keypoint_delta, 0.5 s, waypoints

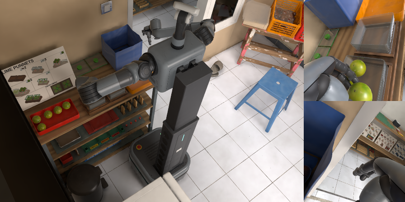R 82 1588 1673, 3 100 -8, -32 9 94, 96, tips 17 -13 122, 29 104 124, 6 107 125, -13 40 67. L -282 1607 1123, -4 96 -26, -9 -26 -96, 43, tips 17 -15 124, 26 -76 125, 6 -74 124, -13 -41 65. Base. Camera 1726, 6 82 57, 100 -7 0

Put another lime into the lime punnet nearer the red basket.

R500500500t500501500i500502500m500499500r500500500 L454477478534505497480503528t500507500i501490499m500490500r500500501 B500500500
